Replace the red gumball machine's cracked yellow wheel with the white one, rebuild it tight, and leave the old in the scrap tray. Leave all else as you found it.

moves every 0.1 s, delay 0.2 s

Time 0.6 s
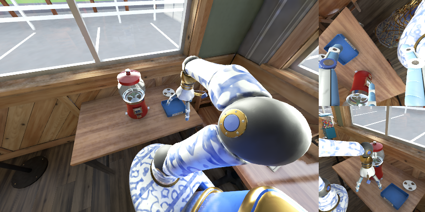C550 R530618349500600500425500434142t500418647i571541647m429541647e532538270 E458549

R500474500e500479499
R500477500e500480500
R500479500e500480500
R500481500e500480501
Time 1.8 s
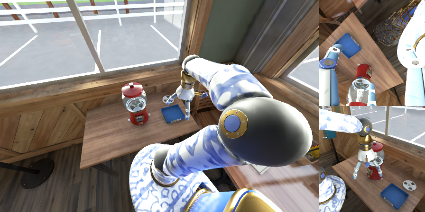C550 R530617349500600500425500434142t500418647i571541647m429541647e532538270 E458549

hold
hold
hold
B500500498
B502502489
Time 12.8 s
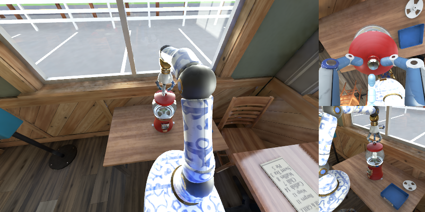C549 R506620387500600500578500437044t500470633i526515632m474515632e521544308 E493549

hold
R500500500
hold
Rt500502500i499500500m501500500
Rt500508500i494497500m506497500
Rt500513500i490494500m510494500
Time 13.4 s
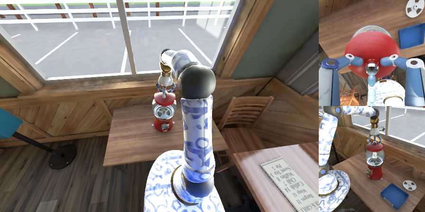C549 R507623387500600500577500437044t500470633i526515632m474515632e521545309 E493549

Rt500512500i490494500m510494500
Rt500504500i495497500m505497500
Rt500501496i494497495m505497495
Rt500508492i486492488m513493489
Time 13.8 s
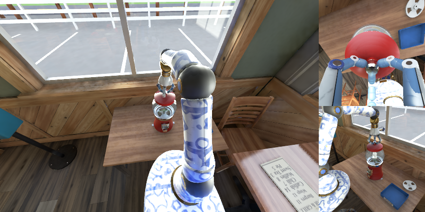C549 R507623387500600500577500437026t500480633i519511633m482510633e521545309 E493549

Rt500514489i480489482m519489483
Rt500513491i482490485m518490486
hold
Ri482489485
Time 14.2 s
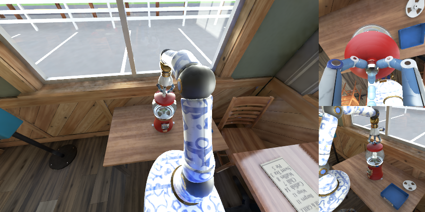C549 R507623387500600500577500437024t500480631i517510631m483509631e521545309 E493549

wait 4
R500497500
hold
hold
R500496499501495500500
R500495499501488500500
R500495499500482500500
R500495500500476500500
R500495500501468500500
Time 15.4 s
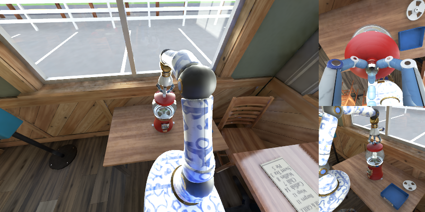C549 R507623387500600500581500441023t500480631i517510632m483509631e521544308 E493549

R500495500501462500500
R500495500500456500500
R500495500500451500500
R499495500501449500500
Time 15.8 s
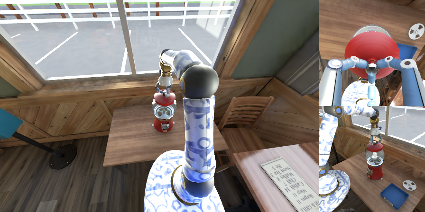C549 R507623387500600500599500486023t500480631i517510632m483509632e523544309 E493549

R499495500501448500500
R499495500500448500500
R499495500500448500500
R499495499501449501500
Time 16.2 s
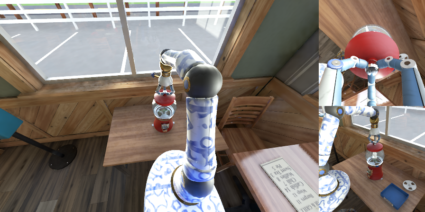C549 R507623387501600500581499558023t500480631i517510632m483509632e525545309 E493549

R499495499501448501500t500512492i483488484m518491485e511501501
R499495499500448500500e511502503
R499495500500449500500
R499495499500448500500
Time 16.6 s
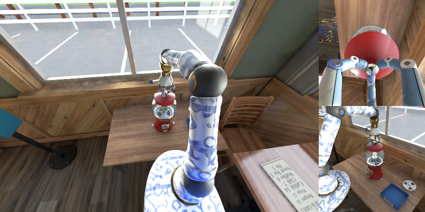C549 R507623387500600501516499599023t500480632i517510632m483509632e529545310 E493549

R499495499501448500500
R499495499501448500500
R499495499500449500500
R499495499500449500500
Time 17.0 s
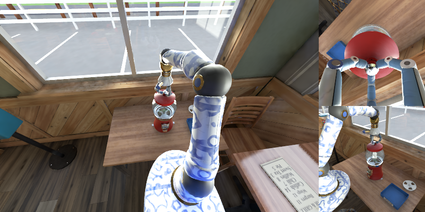C549 R507623387500600500442500581023t500480632i517510632m483509632e532546311 E493549

R499495499500449501500
R499495499501448500500
R499495499501448500500
R499495499500448500500
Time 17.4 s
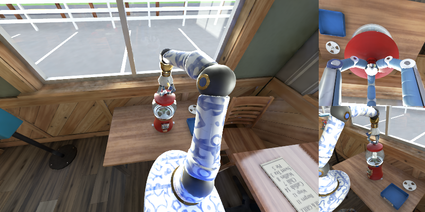C549 R507623387500600500402500518023t500480632i517509632m483508632e536547312 E493549

R500495499500448500500e513505505
R499495499501448500500
R500495499501449500500
R499495500500449500500
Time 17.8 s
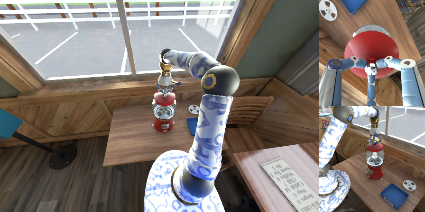C549 R507623387501600500418500443023t500479632i517509632m483508632e541548314 E493549

R499494500500452500500
R499494500500470501500
R499495499501489501500i483487484
Rt500513490i481490484m518491484
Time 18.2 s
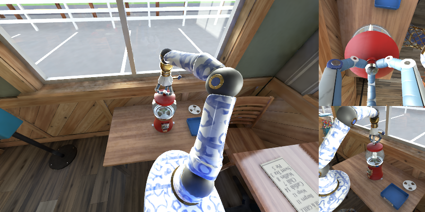C549 R507623387501600500480500402023t500480632i518509632m483509632e545551316 E493549

R499495500500500500500
hold
hold
R500499499500500500500
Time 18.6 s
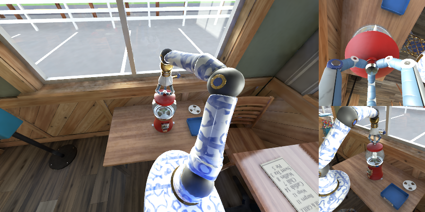C549 R507623387500600500490500401023t500480632i518510632m483509632e546551316 E493549

hold
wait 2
R499497499500502500500t500511493i484491487m516492487
R499495500501504500500t500505497i492496495m507496495
R499494500501506500500t500499500i499500500m499500500
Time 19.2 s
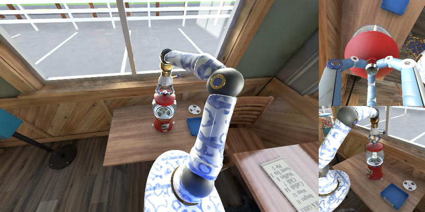C549 R507623387500600500490500401023t500480631i518509632m483509631e546551317 E493549

R500495499500511501500i500501500m499500500
R500496499500523501500t500498499i501501499m498501499
R500498500500535500500t500498499i501501498m498501499
R499499500499545500500t500496499i503502499m496502499
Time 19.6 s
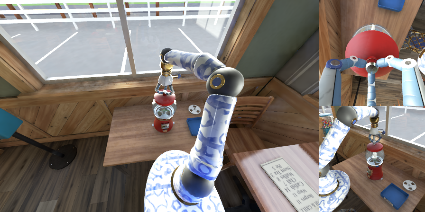C549 R507622387500600500476500403027t500478632i519510633m482510632e545551316 E493549

R500500500499551500500t500496501i503503500m496502501
R501500500499553500500m497502501
R500500500500554500500t500499501
R500500500500553500500
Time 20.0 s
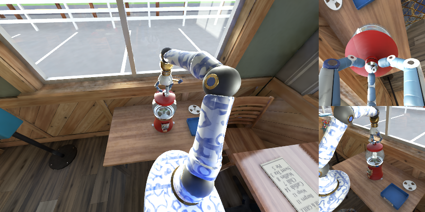C549 R507622387500600500426500433034t500474631i522512632m479511631e541548314 E493549

R500500500499553500500m500501500
R501500500499554500500
R500499500499554500500
R500499499500554500500
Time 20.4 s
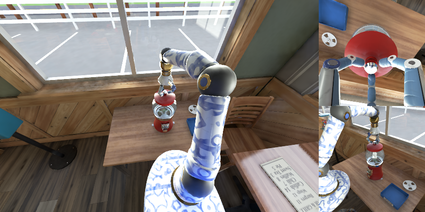C549 R507622387500600500402500518036t500473632i523513632m478513632e536547312 E493549

R500500500500554500500e495499498
R500500500499554500500
R501500500499554500500
R500500500500554500500
